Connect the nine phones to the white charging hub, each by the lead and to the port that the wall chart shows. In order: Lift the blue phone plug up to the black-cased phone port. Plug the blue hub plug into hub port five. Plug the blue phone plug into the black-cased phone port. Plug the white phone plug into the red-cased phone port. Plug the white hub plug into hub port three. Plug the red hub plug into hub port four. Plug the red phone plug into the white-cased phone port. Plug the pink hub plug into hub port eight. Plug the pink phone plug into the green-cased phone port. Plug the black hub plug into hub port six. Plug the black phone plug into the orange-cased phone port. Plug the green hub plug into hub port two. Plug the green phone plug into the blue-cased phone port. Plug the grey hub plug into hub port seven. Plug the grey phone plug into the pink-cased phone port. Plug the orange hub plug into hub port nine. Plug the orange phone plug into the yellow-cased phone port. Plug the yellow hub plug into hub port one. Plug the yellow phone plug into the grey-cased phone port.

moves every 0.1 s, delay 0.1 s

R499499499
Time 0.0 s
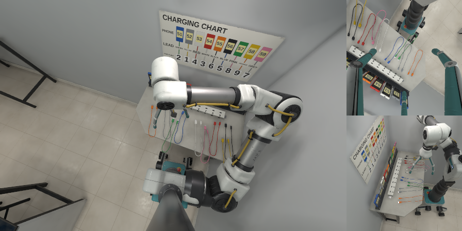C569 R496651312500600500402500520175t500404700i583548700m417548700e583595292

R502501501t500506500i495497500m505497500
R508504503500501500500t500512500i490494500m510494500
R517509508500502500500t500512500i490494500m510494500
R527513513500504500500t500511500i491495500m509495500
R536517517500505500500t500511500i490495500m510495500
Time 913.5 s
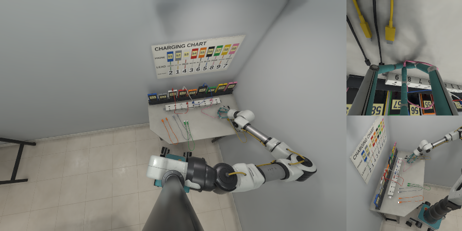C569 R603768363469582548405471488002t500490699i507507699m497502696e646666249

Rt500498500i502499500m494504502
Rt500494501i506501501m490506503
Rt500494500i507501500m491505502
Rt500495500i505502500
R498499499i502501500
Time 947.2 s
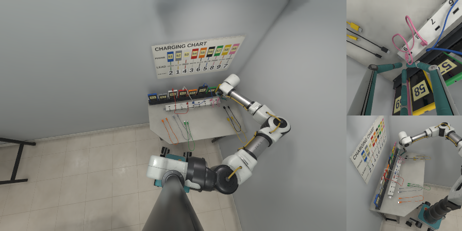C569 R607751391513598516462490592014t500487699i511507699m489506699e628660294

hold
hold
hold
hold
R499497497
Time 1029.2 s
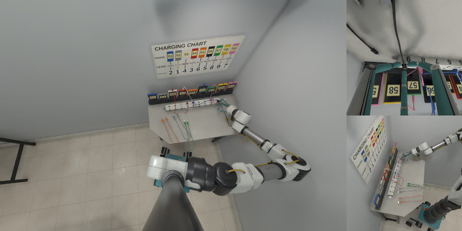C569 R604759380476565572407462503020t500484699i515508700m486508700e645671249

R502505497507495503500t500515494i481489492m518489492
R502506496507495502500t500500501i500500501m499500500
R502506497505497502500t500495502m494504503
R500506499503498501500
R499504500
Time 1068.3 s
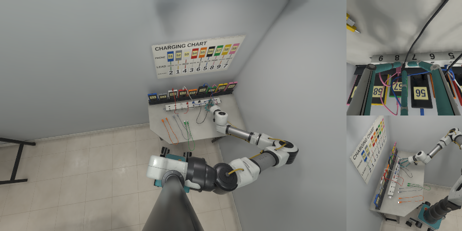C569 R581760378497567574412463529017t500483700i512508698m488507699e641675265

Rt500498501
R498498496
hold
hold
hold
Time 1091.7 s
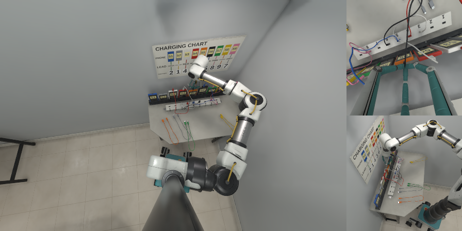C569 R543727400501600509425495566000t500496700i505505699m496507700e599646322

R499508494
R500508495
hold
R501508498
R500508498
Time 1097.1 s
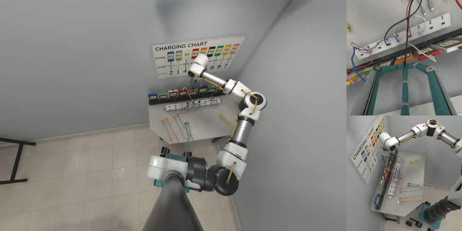C569 R543726400502600508425496566000t500496700i505505699m498505700e598646321

R500504500
R499505499
R498506498
R499506497
R501506497
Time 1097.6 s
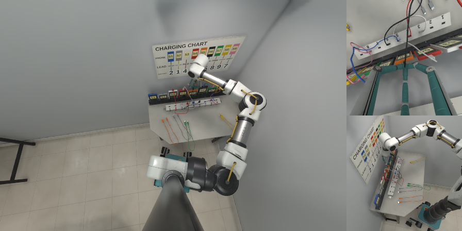C569 R543726400501600508425496566000t500496700i505505699m498506700e598646321

R501507499
R500508499
R499508499
R499508497
R500508497
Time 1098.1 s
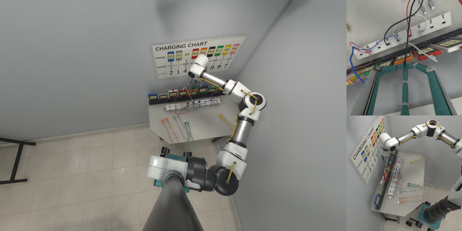C569 R543727400501600508425496566000t500496700i505505699m498506700e598647322

R501509497
R500510498
R499510498
R499511498
R499511496
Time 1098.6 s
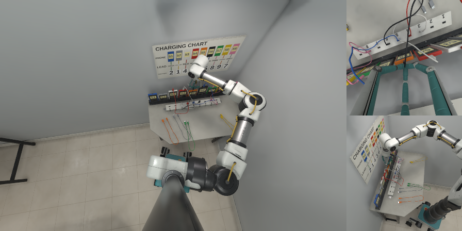C569 R543727401501600509425495566000t500496700i505505699m498506700e598647322

R500512496
hold
hold
R501511496
hold
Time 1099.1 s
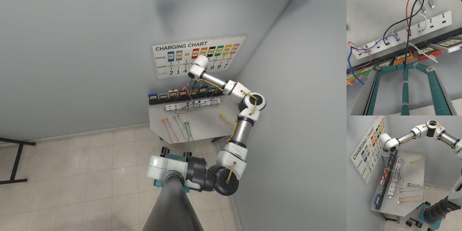C569 R543728401501600509425495566000t500496700i505505699m498507700e599647322

R501511496
Rm527479484
hold
hold
hold
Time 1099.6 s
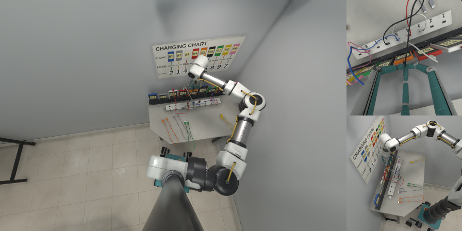C569 R544728401501600509425495566000t500497699i505506699m498507700e599647322

hold
hold
R501510495
R502508494t500523490
R502507494i473481486
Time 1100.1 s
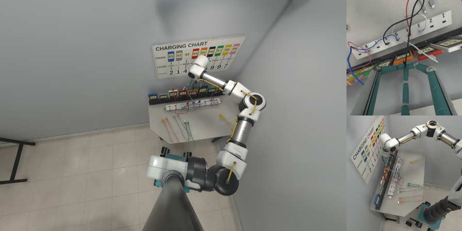C569 R544728401501600509425495566000t500497699i505506699m498508700e599647322

R502506494m526479485
R502505494t500522490
R502504494
R502504494i473482486
R502504494
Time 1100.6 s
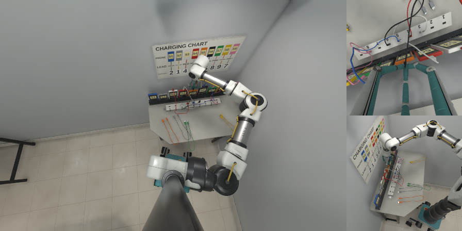C569 R544727400501600509425495566000t500497699i505506699m498507700e600647321

R501505494
R501505494
Re500498500
hold
hold
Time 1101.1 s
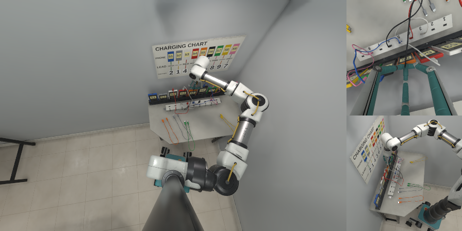C569 R545727398501600508425496566000t500496699i505505699m498507700e601646320

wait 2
Rt500524489i472482485m527480484
R498505500
R498506499i472481485
hold
R499507498
R500507498
R500508499
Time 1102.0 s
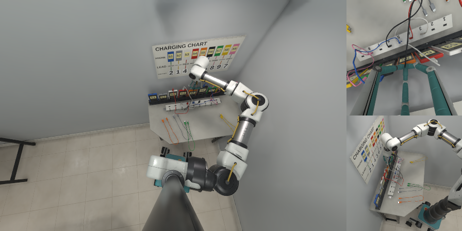C569 R544727398501600508425496566000t500496699i505505699m498506699e600646321

R499508500m527480485
R498508499
R498508498
R499509498
R500509499
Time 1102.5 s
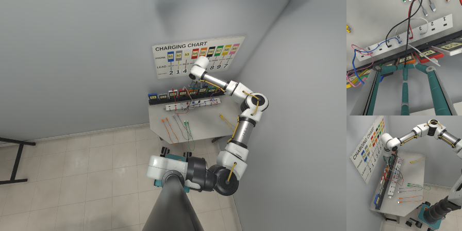C569 R544728398501600508425496566000t500496699i505505699m498505699e600646321

hold
R499510500
hold
R499510499
hold
hold
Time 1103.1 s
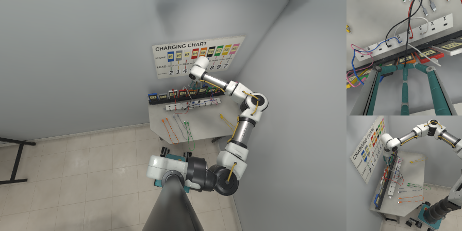C569 R545728399501600508425496566000t500496699i505505699m498505699e600646321

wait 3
R499508499t500522490i474483486m524483487
R499505499t500521491i475484487m523484488
R498503500t500520492i476485488m521484489
R498501500i477486489m521485490
R498500500t500519492i478486489m520485490
R498498500m520486491
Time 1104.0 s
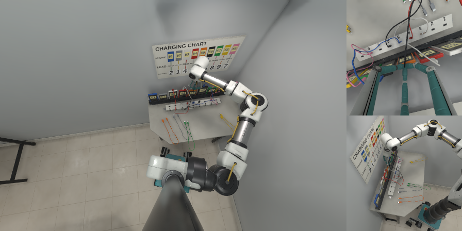C569 R544727398501600508425496566000t500495700i506504700m498504698e600646321

R498497501t500519493i478487490
R497496502i479487490m519486491
R497496504
R496496505m519487491
R496497505t500519492
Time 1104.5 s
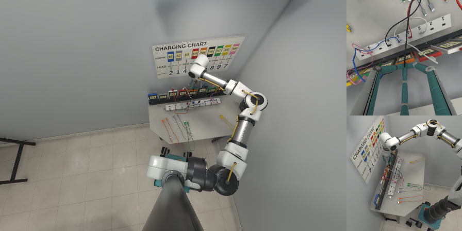C569 R544726399502600507425496566000t500495700i506504700m498503698e599645321

R496498505t500517493i482489491m516488493
R496499506t500512495i488492494m510492496
R496499506t500510496i490494495m509493497
R496500506
R497500505
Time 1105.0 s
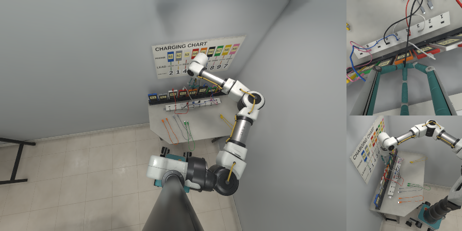C569 R542726401502600507425497566000t500494700i506504700m497504699e596646322

Rt500512496i489493495m510492496
Rt500514495i487492494m512491495
R498500500t500515494i485491493m514490494
Rt500517494i483490492m516489493
Rt500518493i481489491m517488492
Rt500520492i479488490m519487491
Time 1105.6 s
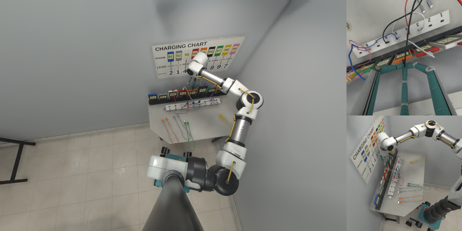C569 R542726403502600507425497566000t500494700i505504700m497503699e595646323

hold
hold
hold
hold
hold
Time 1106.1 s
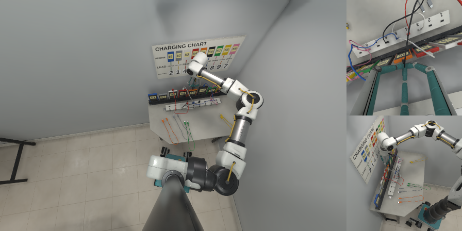C569 R542726403502600507425497566000t500494700i505503700m497504699e595646323

hold
hold
hold
Ri480489490
hold
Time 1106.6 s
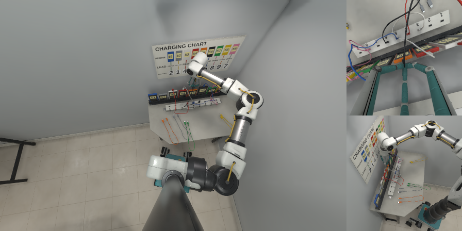C569 R542726403502600507425497566000t500494700i505502700m497504699e595646323

hold
R499500498t500521491i478488489m521486489
R499500497t500522491i477488488m522485489
R499500496
R499500495m523485489
R500500494
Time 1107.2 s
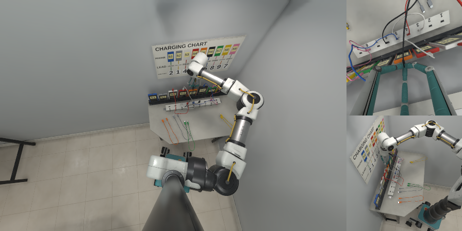C569 R542726402502600507425496566000t500494700i505502699m497504699e595646323

R500501494
R501501494
R501501495
R500501496
hold
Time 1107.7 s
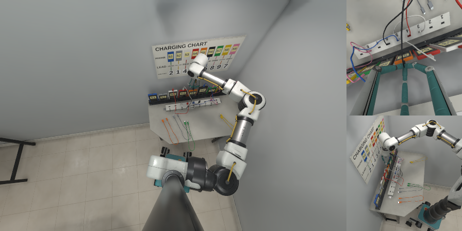C569 R543726400502600508425496566000t500494700i505502699m497504699e597646322

hold
hold
hold
hold
hold
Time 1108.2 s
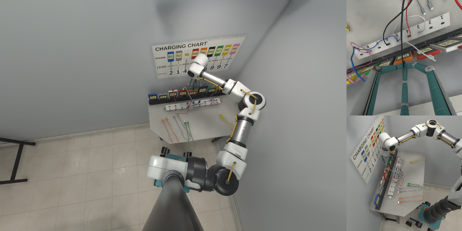C569 R543726400502600507425496566000t500494700i505502699m497504699e597646322

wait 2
R500502498t500523490i476487487m524483487
R500503498t500524489i474486486m526483486
hold
R499504497
R500504498
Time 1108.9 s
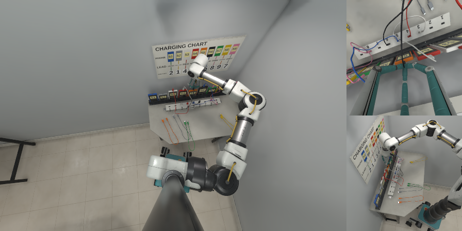C569 R543726400501600508425496566000t500495700i504502699m497504699e598646322

R500505498
R500505499
R499505500
R499506499
R499506498
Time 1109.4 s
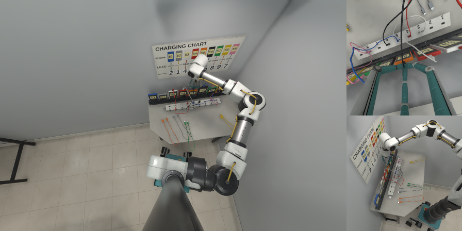C569 R543726400501600508425496566000t500495700i504502699m497504699e598646322

R500507498
hold
R501507499
R500508500
R499508499
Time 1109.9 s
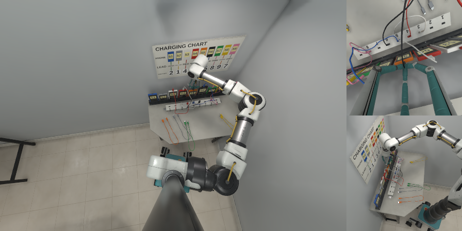C569 R543727400501600508425496566000t500496699i505503699m498505699e598647322

R499508498
R500508497
R501509498
hold
R500509499
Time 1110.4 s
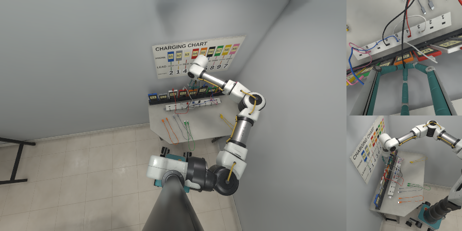C569 R543728401501600508425496566000t500497699i505504699m498505699e598647322

hold
hold
Rt500522491
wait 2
R500509499t500526489i469480483m530478483
R501509500t500527488i467479481m531478482
R500509499
R500509498
R501510497
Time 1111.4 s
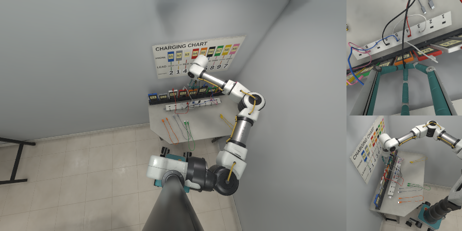C569 R543728401501600508425496566000t500497698i505505700m498506699e598648323

R502510498
R502510499m531477481
R501510500
R500511499
R499511497
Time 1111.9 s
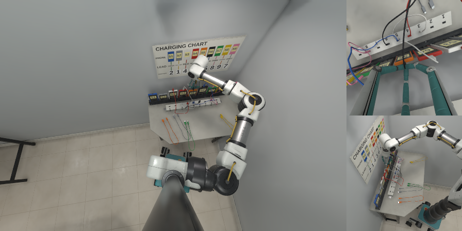C569 R543728401501600508425495566000t500498698i505506699m498508700e598648323

R500511496
R502511497
R502512499
R501512500e498503502
R501512499e497502502
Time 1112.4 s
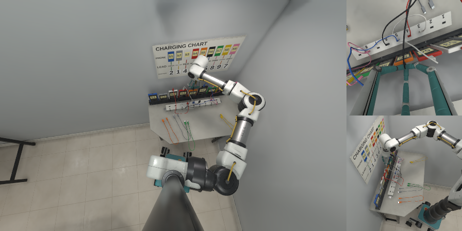C569 R543728401501600508425495566000t500498698i505507699m498508700e598648323

R501512498
hold
hold
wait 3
R504512497
R506512496
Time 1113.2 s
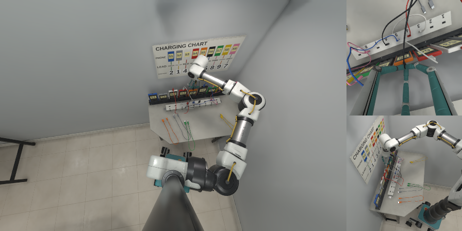C569 R543728401501600508425495566000t500499698i505507700m498508700e598647323

R506512495
hold
hold
R501509498
hold
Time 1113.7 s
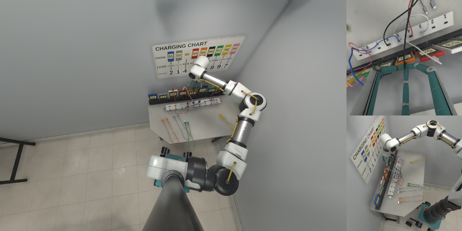C569 R544729400501600508425495566000t500499698i505507700m498508700e599647322

hold
hold
hold
hold
hold
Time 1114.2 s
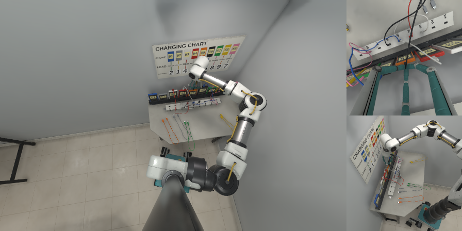C569 R544729400501600508425495566000t500499698i505507700m498508700e599647322

hold
hold
hold
hold
hold
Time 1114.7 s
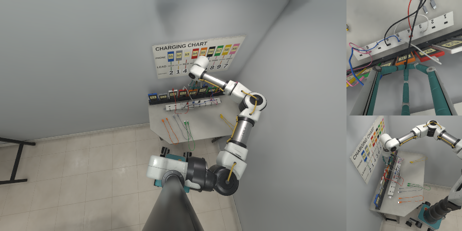C569 R544729400501600508425496566000t500499698i505507700m498508700e599647322

hold
hold
hold
hold
hold
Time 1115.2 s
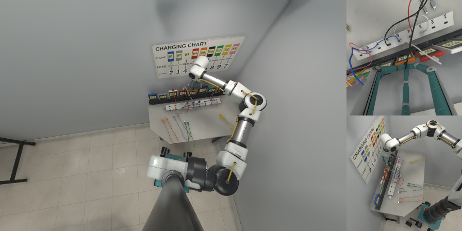C569 R544729400501600508425496566000t500499698i505507700m498508700e599647322

hold
R500506498
R500502498t500536481i454469468m544468467
R500499498t500541477i448466461m550464460
R500498498m550465460
R500498498t500528485i461474474m537472473
Rt500503497i488489492m509489492
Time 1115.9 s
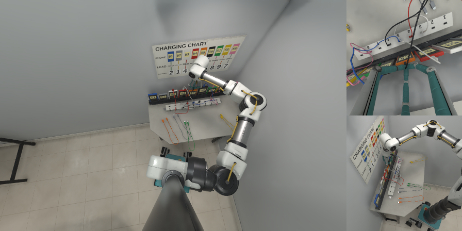C569 R544728400501600508425496566000t500499697i505507699m499508700e599646321

Rt500484501i509502499m488501499
Rt500482502i513504500m484503500
Rt500483503i514506501m483504501
Rt500494501i507503501m493503501
Rt500501501i501500501m500500501
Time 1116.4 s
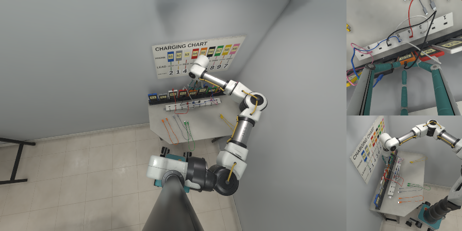C569 R545728399502600507425496566026t500479699i517510699m483509699e599646320

Rt500503500i498499500
Ri498499500
hold
R499496499
R498492500
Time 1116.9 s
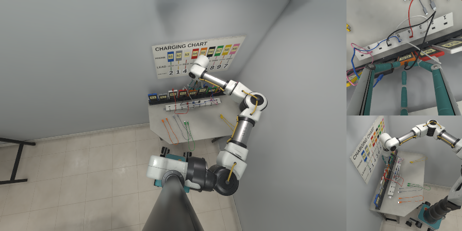C569 R545728399502600507425496566026t500481699i517510699m483509700e599646320

R498486500
R498482500
R498476500
R498472501
R499473501
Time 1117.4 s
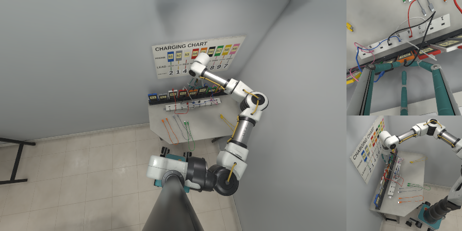C569 R544721399502600507425496566026t500481699i517510699m483509700e598643320

R499477501e497489500
R499485500e497493501
Re498494500
hold
hold
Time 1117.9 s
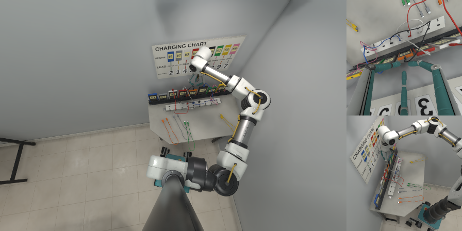C569 R544714400502600507425496566026t500481699i517510699m483509700e598639320

hold
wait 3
R498500498
hold
hold
hold
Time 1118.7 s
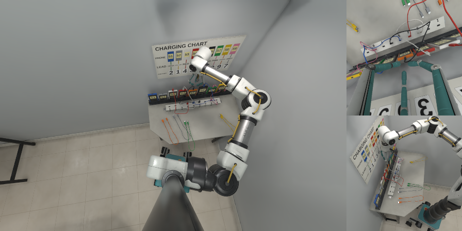C569 R544714400502600507425496566026t500481699i517510699m483509700e598639320

hold
Re501514502
Re502525503
Re502531503
Re499532503
R499499496500499500500t500502500i498499500m504498499
R499495490500497500500t500506498i492496498m509495497
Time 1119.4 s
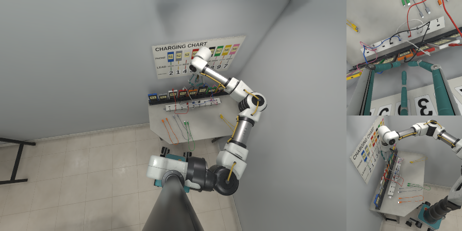C569 R544714400501600507425496566026t500481699i517510699m483509700e598647321

R499493480500495500500t500501500i499500500m501500500
R499490468500493500500m497502501
R497490457500491500500t500497501
R495492448500489500500
R492499442499488500500e526520482
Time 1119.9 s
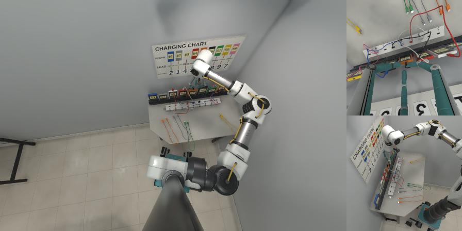C569 R544712390501600508420496560022t500482699i515509699m485509700e605647317

R489507440499488500500e525523482
R486514440499489500500
R485517438499489499500
R483518438500489500500
R482522441501490500500
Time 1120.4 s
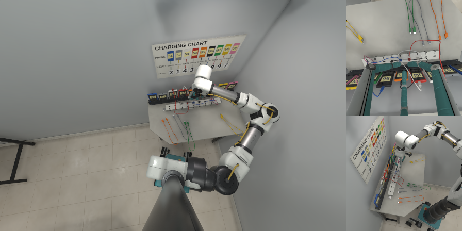C569 R540714365500600508411496545023t500482699i515509699m485509700e615653309

R483528447503492501500
R483536453507494501500
R484536462508495502500
R488527475507497501500
R493515487504498501500
